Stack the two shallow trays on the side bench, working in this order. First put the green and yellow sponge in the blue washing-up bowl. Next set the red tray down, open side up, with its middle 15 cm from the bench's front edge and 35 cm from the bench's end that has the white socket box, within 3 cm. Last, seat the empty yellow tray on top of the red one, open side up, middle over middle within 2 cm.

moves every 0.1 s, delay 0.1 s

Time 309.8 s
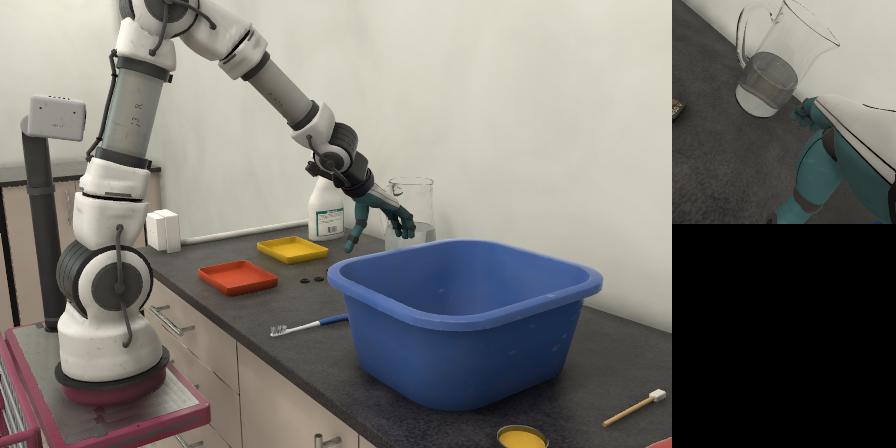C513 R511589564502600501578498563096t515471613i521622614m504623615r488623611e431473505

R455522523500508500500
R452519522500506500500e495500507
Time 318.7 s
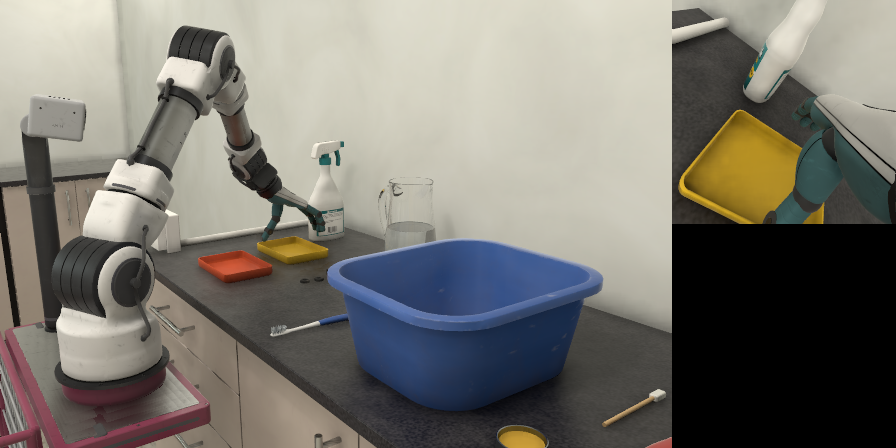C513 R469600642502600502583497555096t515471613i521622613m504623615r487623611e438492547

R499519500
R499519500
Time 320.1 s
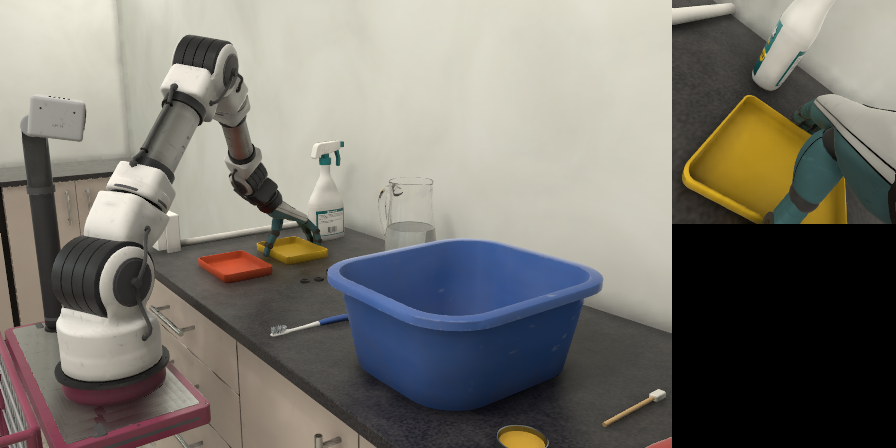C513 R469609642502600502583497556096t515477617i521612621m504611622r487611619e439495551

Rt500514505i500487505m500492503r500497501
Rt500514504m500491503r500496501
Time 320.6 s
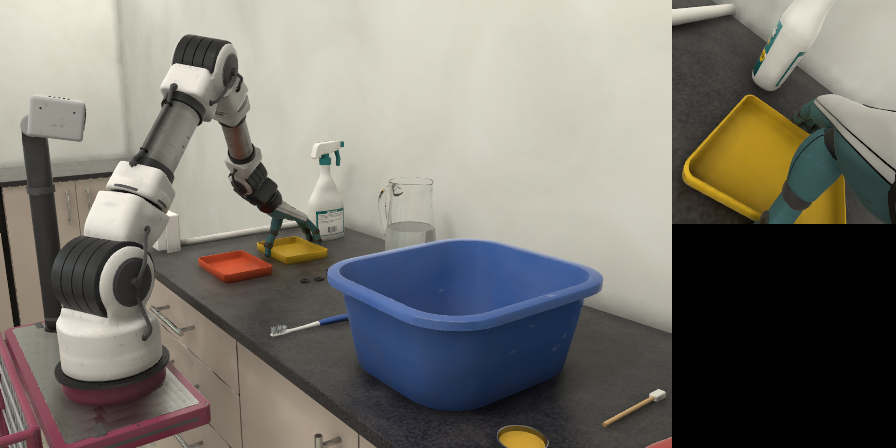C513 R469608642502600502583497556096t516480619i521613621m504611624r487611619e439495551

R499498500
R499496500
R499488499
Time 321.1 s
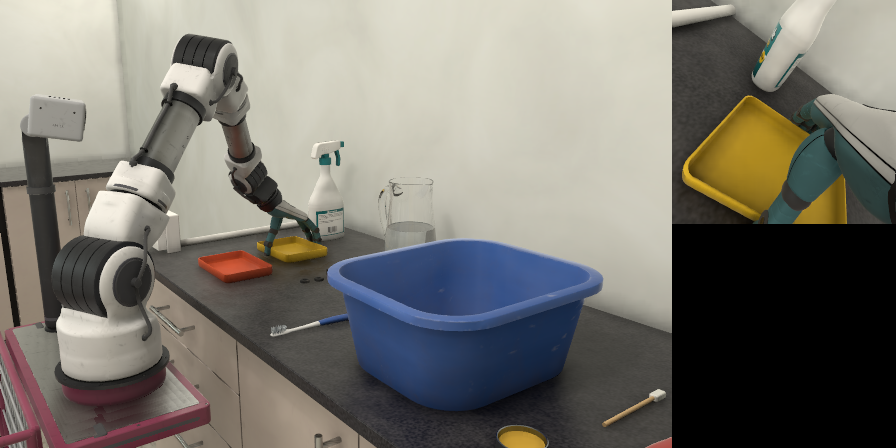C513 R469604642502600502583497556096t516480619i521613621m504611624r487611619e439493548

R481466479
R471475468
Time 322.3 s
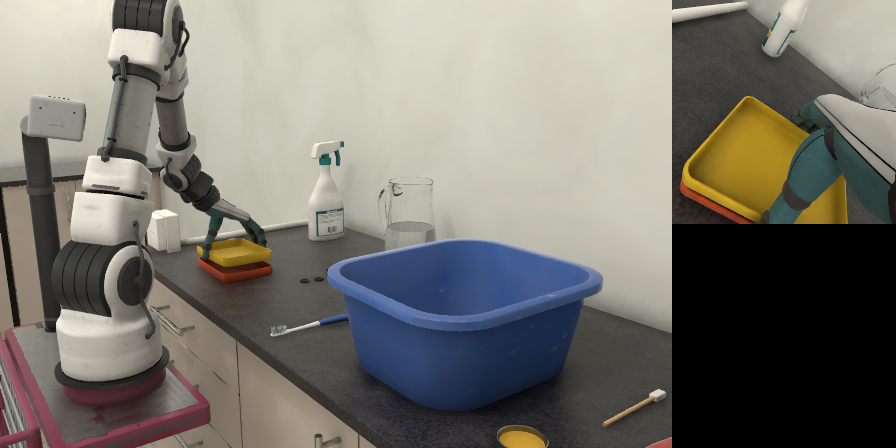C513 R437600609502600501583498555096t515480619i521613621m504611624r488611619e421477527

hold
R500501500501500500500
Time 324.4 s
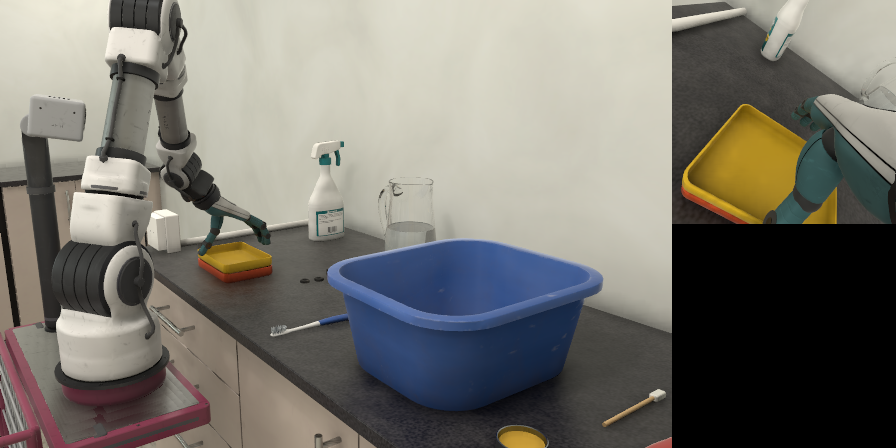C513 R437592609501600505583497555096t515471613i521623613m504623614r487623611e418475520

R494452496
R493459496
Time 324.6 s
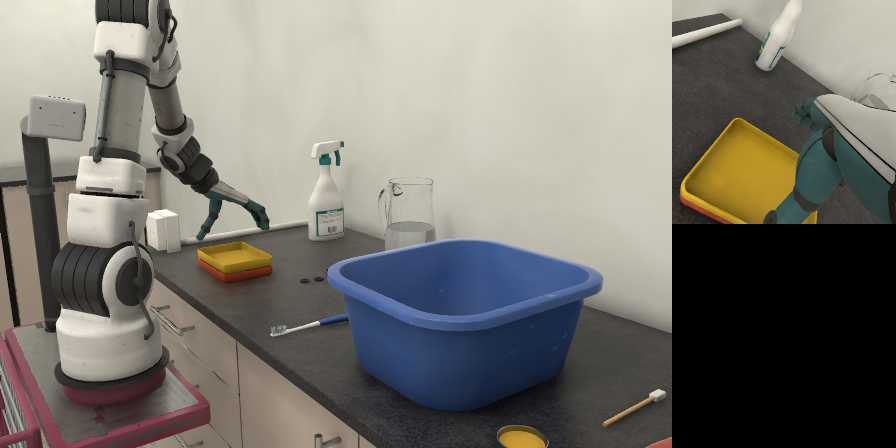C513 R437584608501600505583497555096t515471613i521623613m504623614r487623611e415472513

R493468496
R495480497
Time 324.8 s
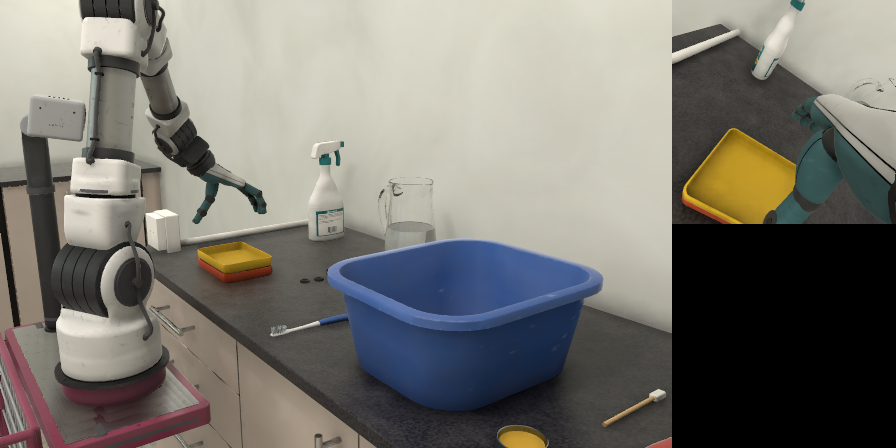C513 R435576607501600505583497555096t515471613i521623613m504623614r487623611e413471508

R498491498
R499497499
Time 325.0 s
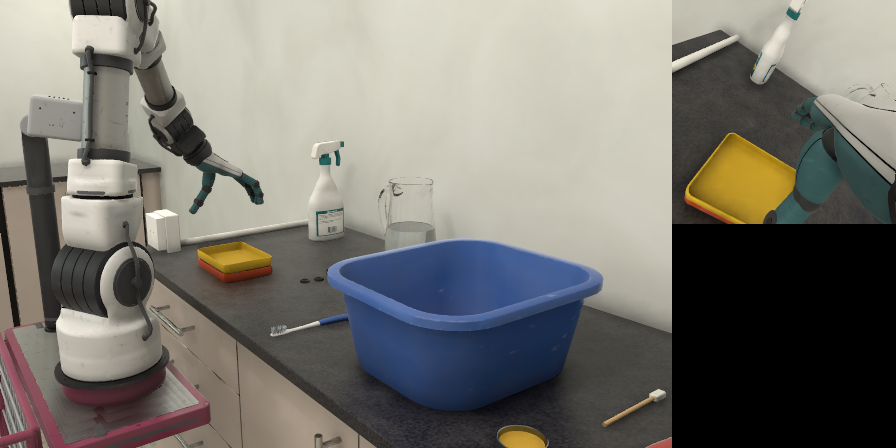C513 R434573607501600505583497555096t515471613i521623613m504623614r487623611e412470506

hold
hold
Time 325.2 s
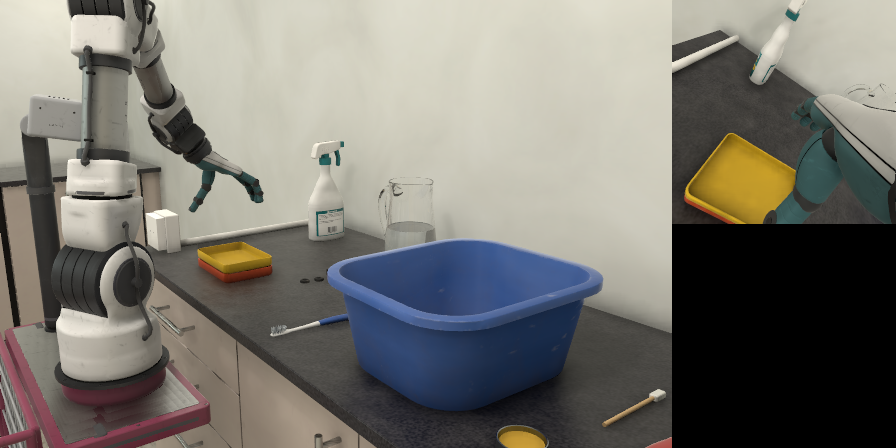C513 R434573607501600505583497555096t515471613i521623613m504623614r487623611e412470506

hold
hold
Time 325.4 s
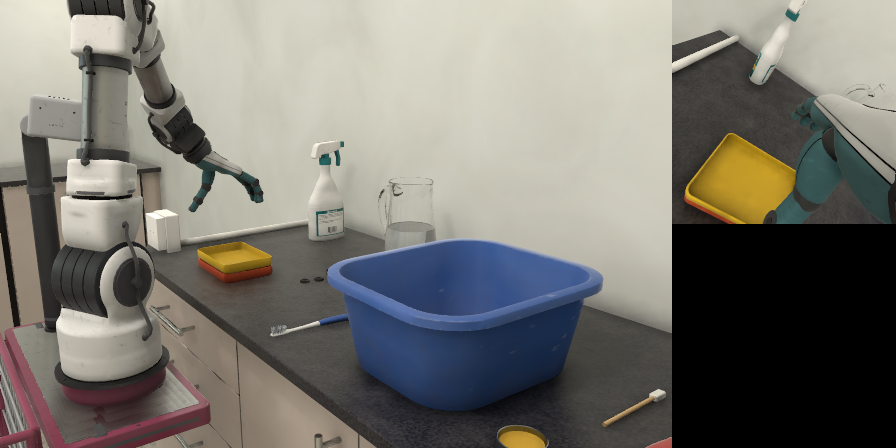C513 R434573607501600505583497555096t515471613i521623613m504623614r487623611e412470506

hold
hold
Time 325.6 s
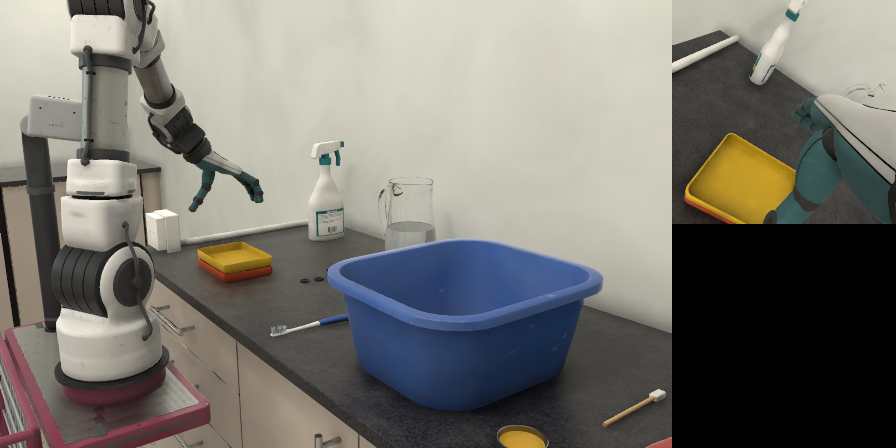C513 R434573607501600505583497555096t515471613i521623613m504623614r487623611e412470506

hold
hold
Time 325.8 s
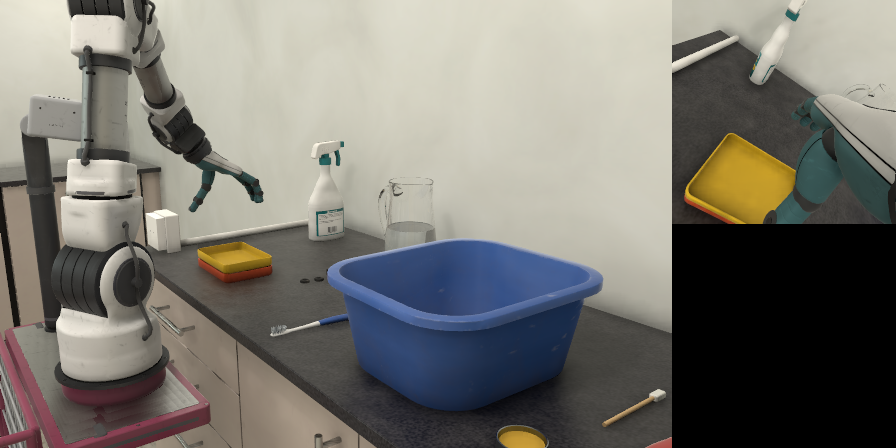C513 R434573607501600505583497555096t515471613i521623613m504623614r487623611e412470506

done
